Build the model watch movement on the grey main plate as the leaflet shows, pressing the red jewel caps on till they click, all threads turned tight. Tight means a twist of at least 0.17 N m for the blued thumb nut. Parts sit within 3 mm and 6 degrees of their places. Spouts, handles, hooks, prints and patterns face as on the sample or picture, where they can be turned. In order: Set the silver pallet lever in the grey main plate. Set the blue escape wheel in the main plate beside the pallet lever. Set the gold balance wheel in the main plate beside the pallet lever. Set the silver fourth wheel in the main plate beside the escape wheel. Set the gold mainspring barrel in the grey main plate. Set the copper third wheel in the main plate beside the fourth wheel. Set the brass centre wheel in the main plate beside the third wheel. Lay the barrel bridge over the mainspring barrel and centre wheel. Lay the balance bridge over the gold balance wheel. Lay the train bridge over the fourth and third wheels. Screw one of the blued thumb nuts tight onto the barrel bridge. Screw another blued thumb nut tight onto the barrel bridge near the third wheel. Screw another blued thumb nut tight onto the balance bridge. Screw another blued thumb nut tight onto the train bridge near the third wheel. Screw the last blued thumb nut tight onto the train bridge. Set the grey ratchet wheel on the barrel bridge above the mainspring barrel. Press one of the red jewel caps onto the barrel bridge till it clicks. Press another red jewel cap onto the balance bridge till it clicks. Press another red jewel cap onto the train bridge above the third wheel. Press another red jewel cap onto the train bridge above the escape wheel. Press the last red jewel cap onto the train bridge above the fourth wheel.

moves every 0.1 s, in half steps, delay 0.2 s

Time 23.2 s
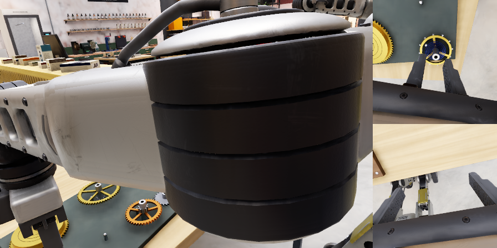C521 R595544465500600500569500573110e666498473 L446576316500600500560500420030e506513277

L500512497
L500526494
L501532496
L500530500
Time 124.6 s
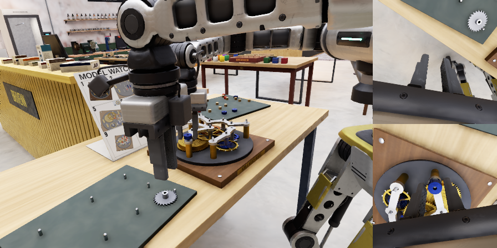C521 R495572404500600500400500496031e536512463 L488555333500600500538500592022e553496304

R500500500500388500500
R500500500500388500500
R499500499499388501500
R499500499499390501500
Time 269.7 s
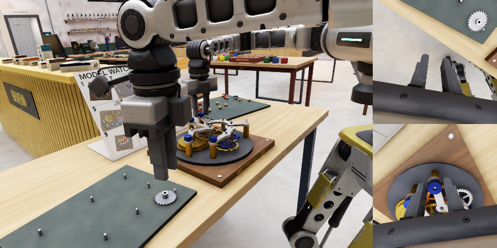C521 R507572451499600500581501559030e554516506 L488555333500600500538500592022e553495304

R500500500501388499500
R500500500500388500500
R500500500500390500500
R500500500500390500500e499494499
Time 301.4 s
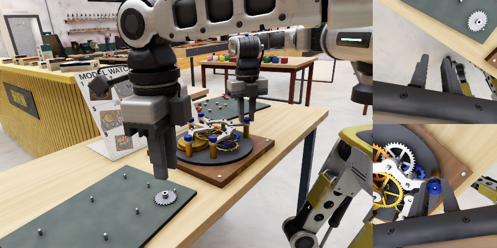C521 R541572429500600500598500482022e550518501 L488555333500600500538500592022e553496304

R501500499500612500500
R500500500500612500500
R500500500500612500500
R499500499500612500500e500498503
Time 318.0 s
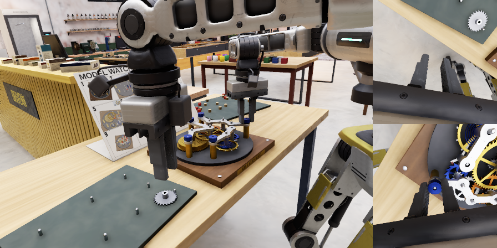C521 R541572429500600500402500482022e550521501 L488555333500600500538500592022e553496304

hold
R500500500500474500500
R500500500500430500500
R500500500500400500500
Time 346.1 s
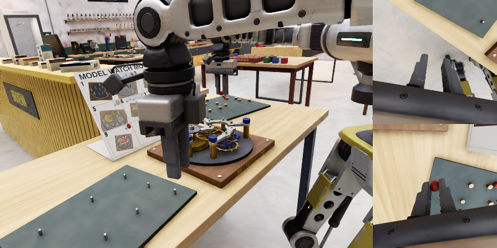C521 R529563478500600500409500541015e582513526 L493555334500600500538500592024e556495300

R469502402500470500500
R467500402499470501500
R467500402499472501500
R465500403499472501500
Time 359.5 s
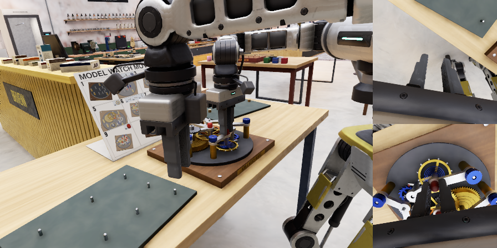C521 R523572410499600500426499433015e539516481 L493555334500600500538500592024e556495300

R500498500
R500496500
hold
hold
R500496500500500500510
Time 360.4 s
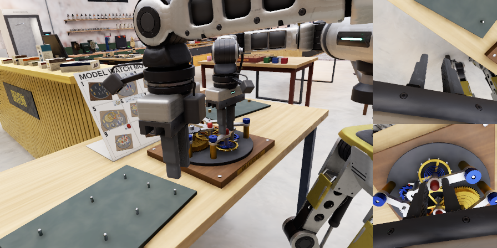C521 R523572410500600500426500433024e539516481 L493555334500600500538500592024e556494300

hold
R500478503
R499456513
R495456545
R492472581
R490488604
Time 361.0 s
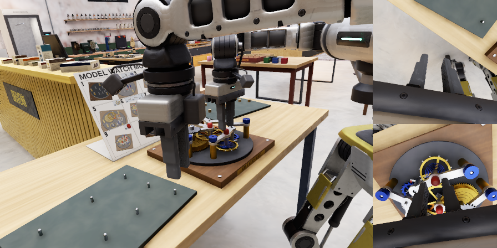C521 R522566413500600500426500433024e541513484 L493555334500600500538500592024e556494300

R488496608
R488500608
R488500608
R488502608
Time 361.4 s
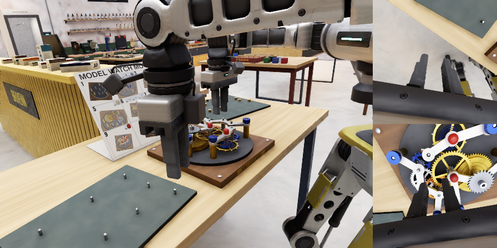C521 R520563435500600500426500433024e551513503 L493555334500600500538500592024e556495300

R488502608
R488500608
R488500608
R488500608
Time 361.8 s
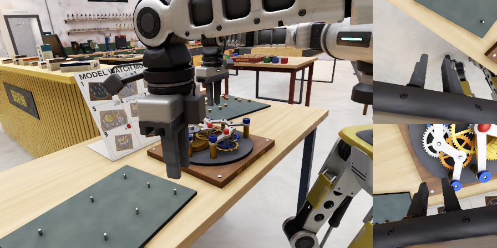C521 R518563458500600500426500433024e564513516 L493555334500600500538500592024e556495300

R488500608
R488500608e549494527 Le499500501
R488500608
R488500608
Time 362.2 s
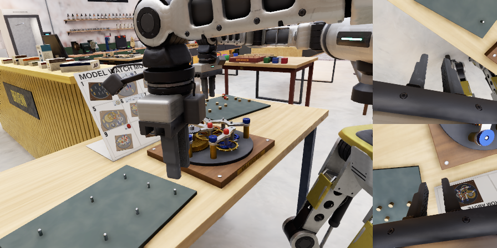C521 R515563482500600500426500433024e576513523 L493555334500600500538500592024e556495300

R488500608
R488500608
R488500608
R488500608
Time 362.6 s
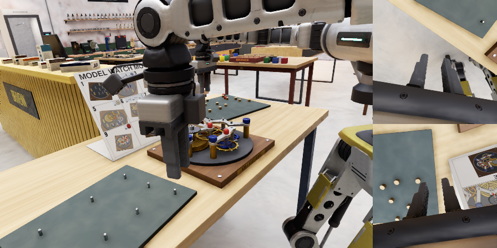C521 R513563505500600500426500433024e582514527 L493555334500600500538500592024e556495300

R490502606
R488512605
R488526599
R490556577
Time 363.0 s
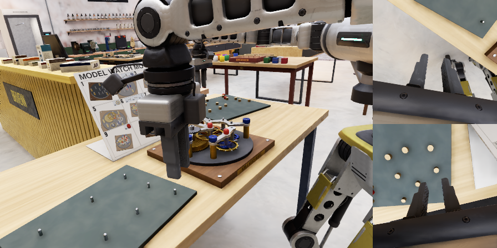C521 R511564532500600499426500433024e582514526 L493555334500600500538500592024e556495300

R494580550
R496576524
R497556506e491506497
R499530499e496502499
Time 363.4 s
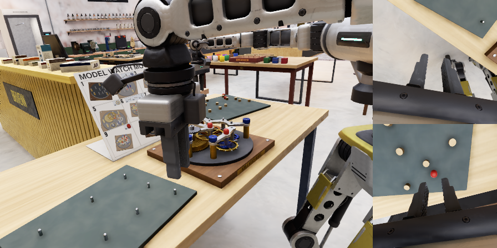C521 R509577544500600500426500433024e579518525 L493555334500600500538500592024e556495300

hold
hold
hold
R501514499
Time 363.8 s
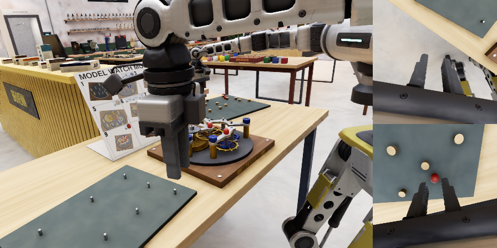C521 R509582544500600500426500433024e578518525 L493555334500600500538500592024e556495300

R501528499
R501532499
R499528499
R500522500
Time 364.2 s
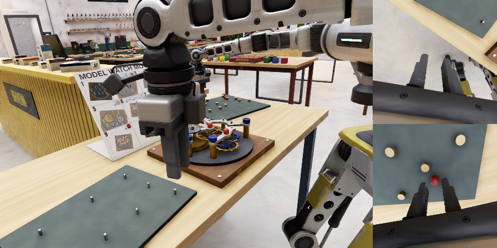C521 R509586544500600500426500433024e578520524 L493555334500600500538500592024e556495300

R500514500
R500508500
hold
hold
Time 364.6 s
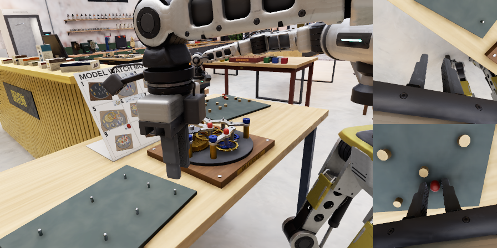C521 R509590544500600500426500433024e577521524 L493555334500600500538500592024e556495300

R500498500500500500476
hold
hold
hold
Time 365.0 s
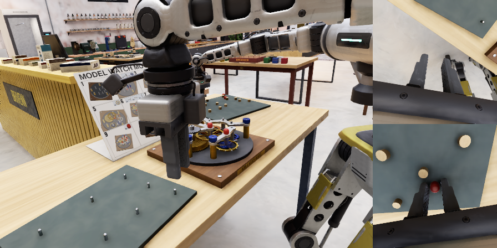C521 R509590544500600500426500433015e577521524 L493555334500600500538500592024e556495300

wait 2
R500476500
R500446500
R500418500
R501404496
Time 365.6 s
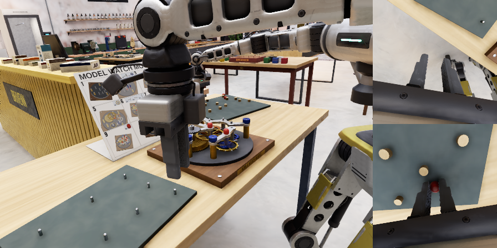C521 R509584544500600500426500433015e578519525 L493555334500600500538500592024e556495300

R506406473
R510424446
R515456418
R516486399
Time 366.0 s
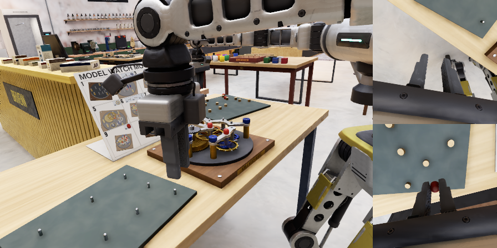C521 R510565538500600500426500433015e582514526 L493555334500600500538500592024e556495300

R520500392
R520502392
R519502391e500496497
R517502389e487494493
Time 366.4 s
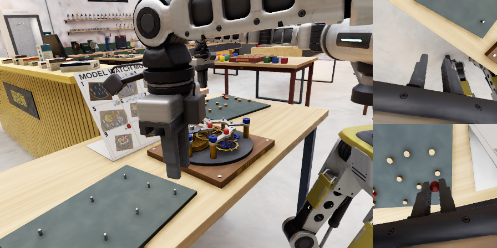C521 R514563515500600501426500433015e585514528 L493555334500600500538500592024e556495301

R514502389e476496491
R509502389e466502487
R503500390e454498478
R499500391
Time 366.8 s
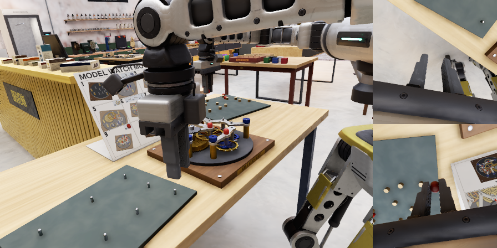C521 R517563491500600500426500433015e580513526 L493555334500600500538500592024e556494300

R495500390
R490500388
R489500390
R488502391
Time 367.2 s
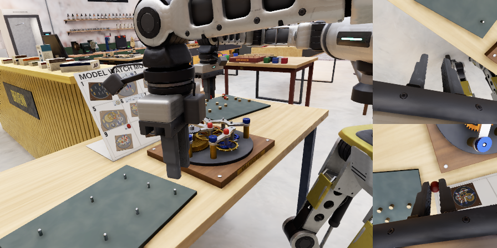C521 R516563464500600501426500433015e567513518 L493555334500600500538500592024e556494300

R489504393e435494438 Le499500501
R489506398
R491516425
R496528455
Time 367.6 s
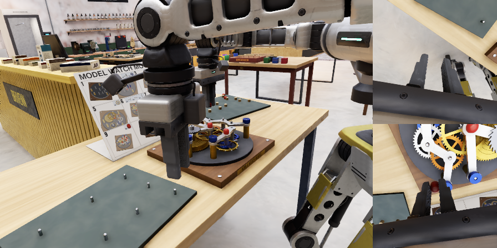C521 R514564444500600500426500433015e553513505 L493555334500600500538500592024e556494301

R498522482
hold
hold
hold
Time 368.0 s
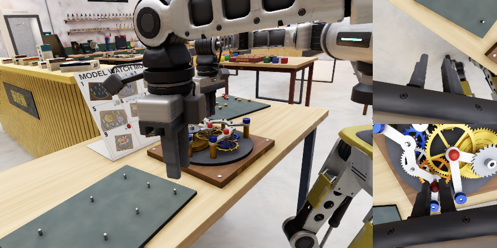C521 R513568438500600500426500433015e549514500 L493555334500600500538500592024e556494301

R500506500
R500514500
R500518500
R500514500
R500508500
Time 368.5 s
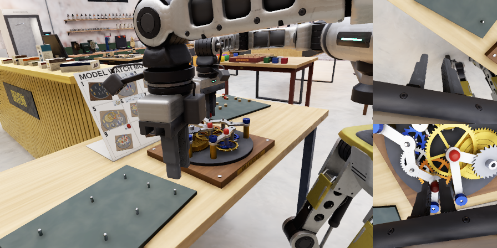C521 R513570438500600500426500433015e549515500 L493555334500600500538500592024e556494301

hold
hold
hold
R500506500
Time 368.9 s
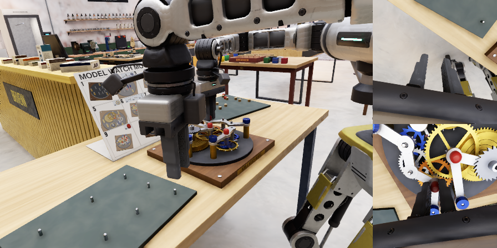C521 R513572438500600500426500433015e549516500 L493555334500600500538500592024e556494300

R500510500
R500512500
R500516500
R500522500
R500526500
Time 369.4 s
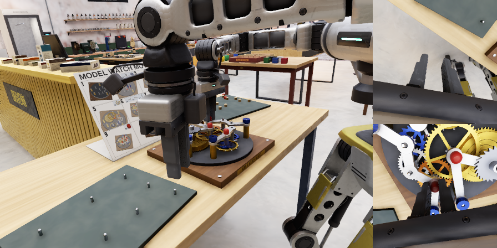C521 R513572438500600500426500433015e549516500 L493554334500600500538500592024e556494301

hold
R501528501
hold
hold
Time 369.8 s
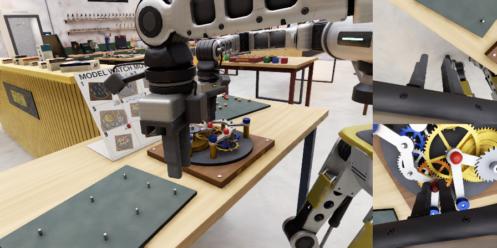C521 R513572438499600500426499433015e549517500 L493554334500600500538500592024e556494301

R500512500
R500500500
R500496500
hold
hold
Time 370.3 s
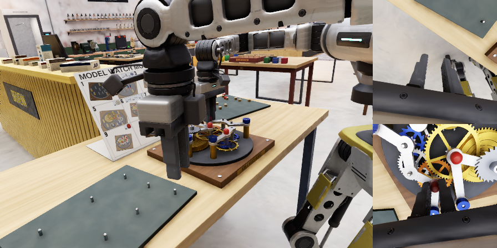C521 R513572438500600500426500433015e549517500 L493555334500600500538500592024e556495300

hold
R500496500500500500510
hold
hold
hold
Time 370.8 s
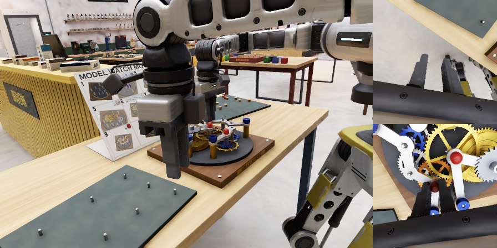C521 R513572438500600500426500433025e549516501 L493554334500600500538500592024e556494300

hold
hold
R500478503
R503456511
R509456542500502500500
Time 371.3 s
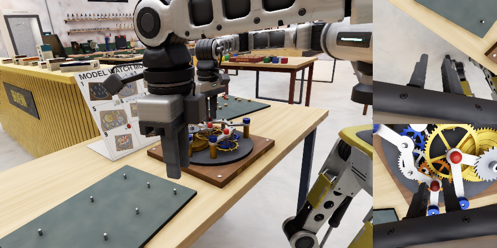C521 R513572438500600500426500433025e550516501 L493555334500600500538500592024e556494301

R519472576
R523486597500504500500
R525496604
R525500604500504500500
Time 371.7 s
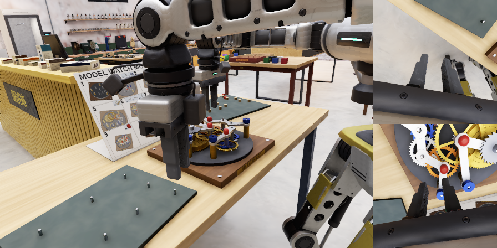C521 R516563450500600500425500434025e559513511 L493555334500600500538500592024e556494301

R526502603
R525502604501504499500
R525500604501504499500
R525500604500504500500
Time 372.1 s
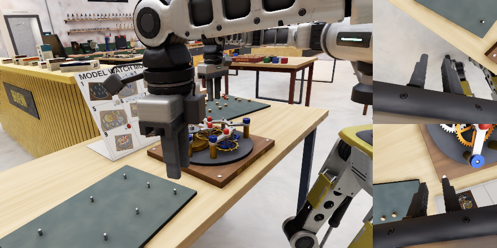C521 R522563472499600500423499436025e576514523 L493555334500600500538500592024e556494300

R525500604500504500500
R525500604
R525500601501504499500
R524500603
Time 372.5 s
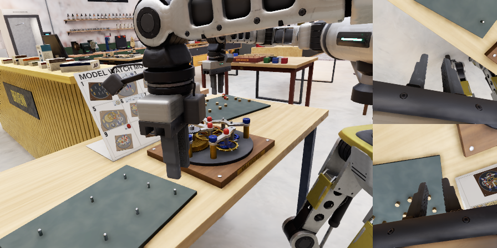C521 R527563495500600499421499438025e593514530 L493555334500600500538500592024e556494300

R525500604500504500500
R525500604500504500500
R525500604501504501500
R524500603501504501500
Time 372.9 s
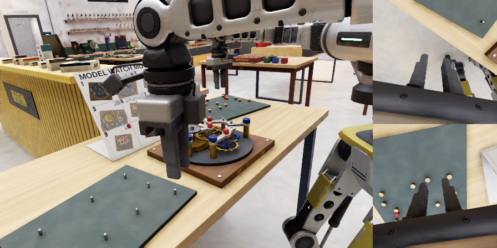C521 R533563518500600499420500440025e604514532 L493555334500600500538500592024e556494300

R525500604
R525502604501504499500
R525504601501504499500
R524512600500504500500
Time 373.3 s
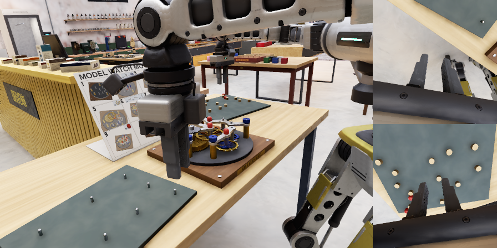C521 R538563540500600499418499442025e610513532 L493555334500600500538500592024e556494300

R523526594501504501500
R519556573503504500500
R511578546501504499500
R503576523
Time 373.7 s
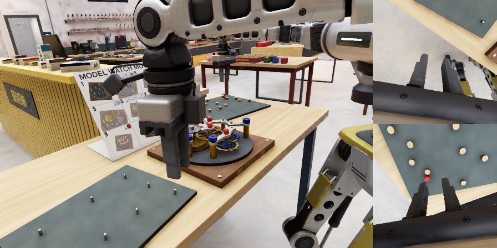C521 R544568561500600499416499445025e609513532 L493555334500600500538500592024e556494300

R500556506
R500530500501502501500
hold
hold
